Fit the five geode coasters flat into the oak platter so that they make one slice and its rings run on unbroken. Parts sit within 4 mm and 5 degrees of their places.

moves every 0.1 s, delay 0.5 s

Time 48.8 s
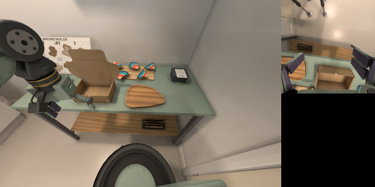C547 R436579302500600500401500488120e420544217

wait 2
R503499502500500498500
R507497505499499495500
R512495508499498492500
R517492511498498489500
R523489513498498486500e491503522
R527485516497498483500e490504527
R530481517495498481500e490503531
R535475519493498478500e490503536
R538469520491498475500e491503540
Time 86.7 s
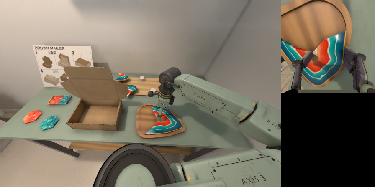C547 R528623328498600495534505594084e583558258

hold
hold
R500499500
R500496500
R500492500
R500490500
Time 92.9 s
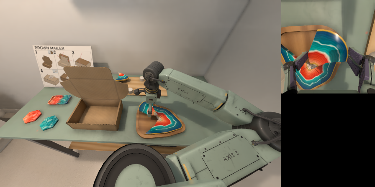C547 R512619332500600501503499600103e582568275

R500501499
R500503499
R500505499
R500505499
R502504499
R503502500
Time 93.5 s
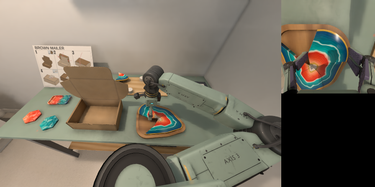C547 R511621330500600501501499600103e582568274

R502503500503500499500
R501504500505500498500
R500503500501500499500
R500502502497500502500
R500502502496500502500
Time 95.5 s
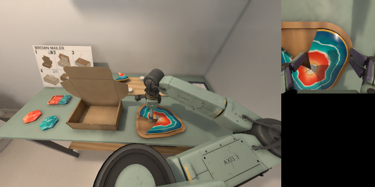C547 R512623330500600501501499600113e583570273

R514474564527481490500
R512485571537480485500
R505493572539479483497
R497496566533478483500
R488498560522479485500
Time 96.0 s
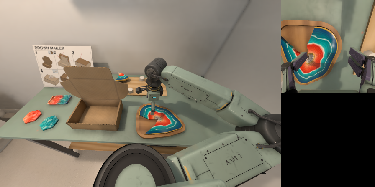C547 R515610340502600510493491599108e581564276

R480499553511480487500
R473500550504480488500
R466500544500481489500
R458501539493480491500e471491547
R450502533483479492500e460487554
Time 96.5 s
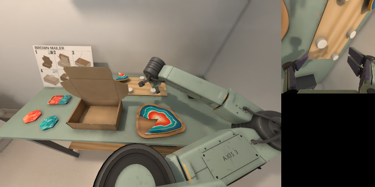C547 R518604375512577563451449571106e580567280

R444502527475479493500e447486560
R438502522470479494500e432488563
R435506516468479494500e420497562
R439513510469481494500e415504553
R450517506474486495500
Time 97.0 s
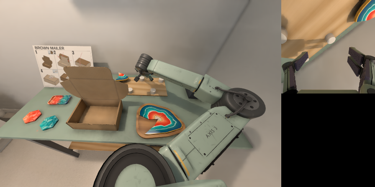C547 R499604400502580560419466547106e566562304

R465515503482491497500
R482511501490495498500
R495506500
hold
R501500501
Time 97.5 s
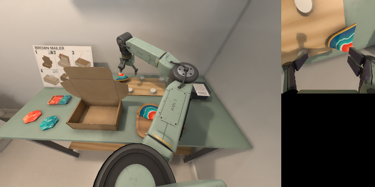C547 R470608408498599513404494528106e526561333

hold
R500501501
R500504500
R499507500
R499511500
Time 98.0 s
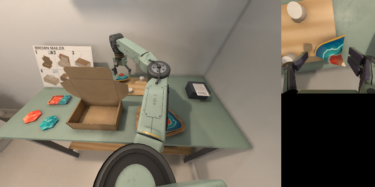C547 R463612408500600500402500522106e517563336

R499512500500501500500
R500511501
R500508501
R500505500
R500502499500500500477
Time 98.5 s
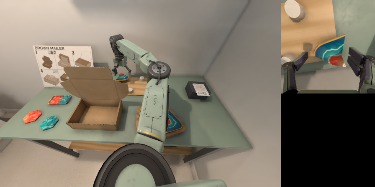C547 R463615408500600500402500522106e517564336

R501501500
hold
hold
hold
hold
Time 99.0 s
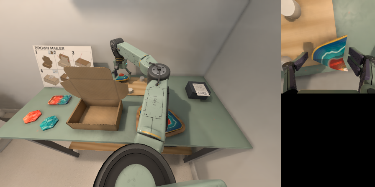C547 R463618408500600500403500523105e518566337

hold
hold
R500499500500500500490
R500497500
R500495500
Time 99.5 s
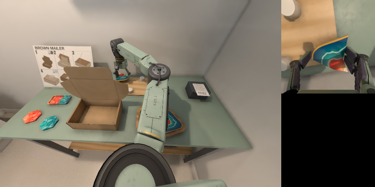C547 R463618408500600500403500523089e518566337

R499492500
R501489499
R505483497500502500500
R514481493500507500500
R529486485500515500500
R544495476500523500500
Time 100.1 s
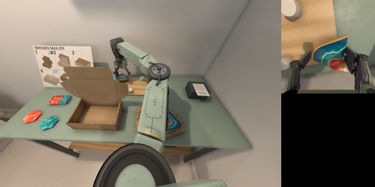C547 R463616408500600500403500523089e517565337

R554499467499530501500
R557500460499534501500
R553500456499535500500
R549500451499536500500
R543500448498535500500
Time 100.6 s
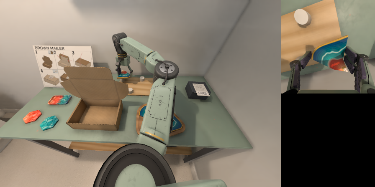C547 R477610400500600501412500547089e530561332

R539500444498536501500
R533501441499536501500
R528501437499536500500
R522502434498535500500
R518506432498535500500
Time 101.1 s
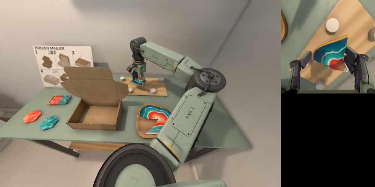C547 R501610378500600501451499587089e560558310

R511515437499531501500
R507521446499526501500
R503519465499516501500
R501512483499508500500
R500506494
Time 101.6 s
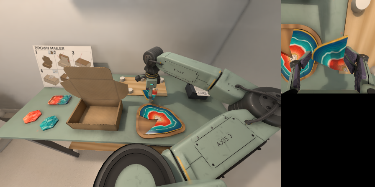C547 R514611346500600501513499599089e577553280

R499502498499501500500
hold
hold
B499501500
B492507500
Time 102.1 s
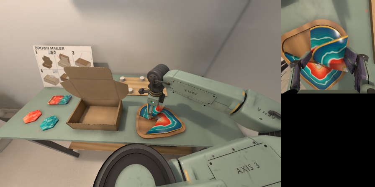C547 R516619329500600501539499592089e581553266

B481517500
B470526500
B465531500
B466530500
B473524499
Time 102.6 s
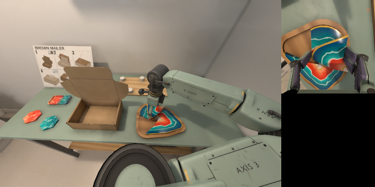C547 R516619329500600500539500592089e580553266

B483515499
hold
hold
hold
hold
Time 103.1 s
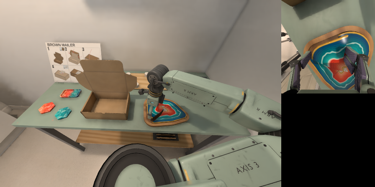C547 R516619329500600500539500592089e581553267

hold
hold
hold
R501501500
R502503499500499500500
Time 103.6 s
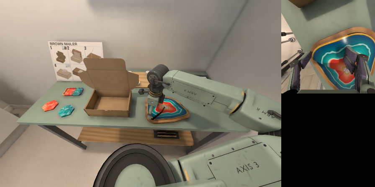C547 R516619329500600500539500592089e581553266

R503505499
R502506499501499500500
R501505500
R501504500
R503503501
R503503501501499499500
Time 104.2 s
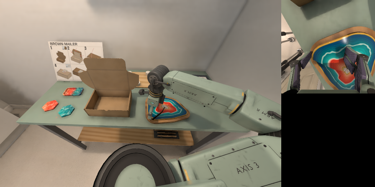C547 R517620329500600500538500592089e581554266

R501503500503499498500
R500502499504500498500
hold
hold
R500500501
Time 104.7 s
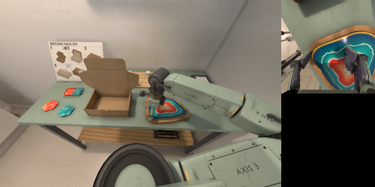C547 R518622329500600501538499593089e582555265

hold
hold
hold
hold
R501501500
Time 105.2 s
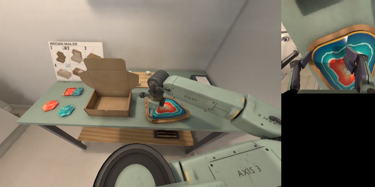C547 R518623329502600505537495593089e582555264

hold
hold
R500500500
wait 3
R500500500500500500510
R500500500500500500509
hold
hold
R500499500
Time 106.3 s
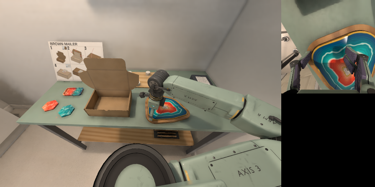C547 R518623329502600505538495593089e582555264

R500495501
R501492501
R500489500
R500483499501500500504
R500472500
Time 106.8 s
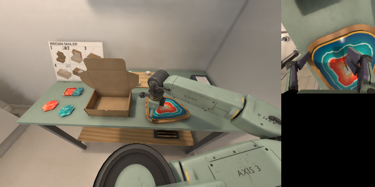C547 R518623329502600505538495593098e582555264

R501462500503500499511
R502457501507500498500
R504457501511500497508
R505457501513500496500
R505460501514500495508
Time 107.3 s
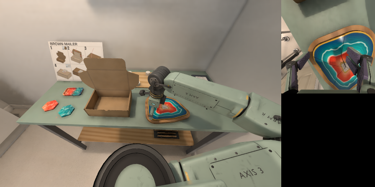C547 R518617329502600506537494593100e581552262

R504469501513500496500
R504480501510500497500
R503491501506500498500
R501498501503500499500
hold
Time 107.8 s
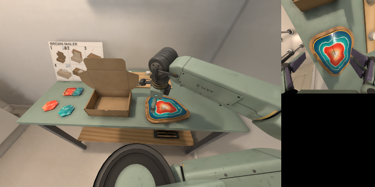C547 R520594330507597523537476590116e579545252

hold
hold
hold
hold
hold
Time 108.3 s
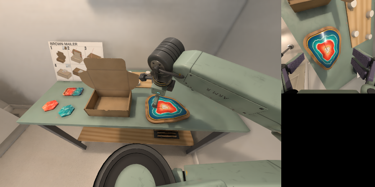C547 R521587330511593535535463586120e579545248

R500500499
hold
hold
hold
hold
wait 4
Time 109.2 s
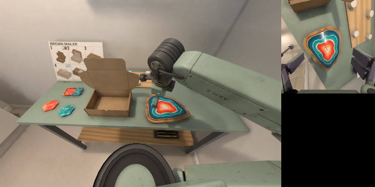C547 R521587330511593535536463586120e579545247

hold
hold
hold
hold
hold
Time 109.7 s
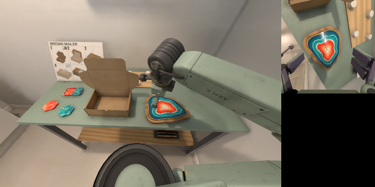C547 R521587330511593535536463586120e579545247

done
